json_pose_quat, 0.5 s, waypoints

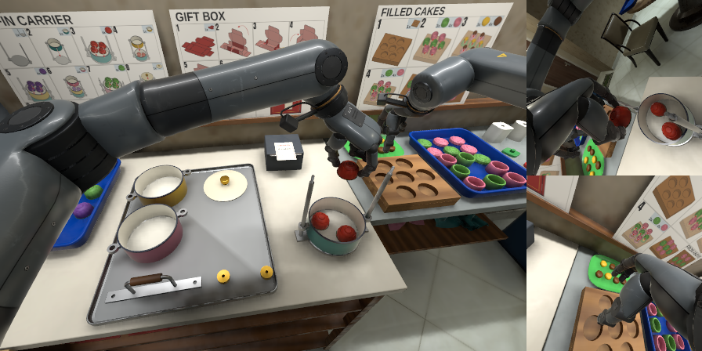R 624 -419 150, 0 0 -100, 94 -35 0, 76, tips 17 0 124, 28 93 125, 6 93 124, -13 40 67. L 464 -235 203, 17 -18 -97, 56 83 -5, 23, tips 17 -19 123, 26 -73 125, 6 -44 68, -13 -41 60. Base. Head -7 43. Camera 132 -11 512, 72 -9 -69, -12 -99 0
{"right": {"position": [0.624, -0.419, 0.150], "rotation": [0.001, 0.822, 0.569, -0.002], "gripper": 0.076, "thumb": [0.017, 0.000, 0.124], "index": [0.028, 0.093, 0.125], "middle": [0.006, 0.093, 0.124], "ring": [-0.013, 0.040, 0.067]}, "left": {"position": [0.464, -0.235, 0.203], "rotation": [0.109, 0.288, 0.950, -0.059], "gripper": 0.023, "thumb": [0.017, -0.019, 0.123], "index": [0.026, -0.073, 0.125], "middle": [0.006, -0.044, 0.068], "ring": [-0.013, -0.041, 0.060]}, "base": [0.000, 0.000, 0.000], "head": [-0.122, 0.759]}

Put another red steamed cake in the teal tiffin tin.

{"right": {"position": [0.624, -0.418, 0.150], "thumb": [0.016, 0.001, 0.124], "middle": [0.006, 0.093, 0.125]}, "left": {"position": [0.462, -0.253, 0.095], "rotation": [0.109, 0.308, 0.943, -0.065], "gripper": 0.008, "thumb": [0.018, -0.023, 0.123], "index": [0.026, -0.069, 0.124], "middle": [0.006, -0.044, 0.069], "ring": [-0.013, -0.041, 0.061]}}
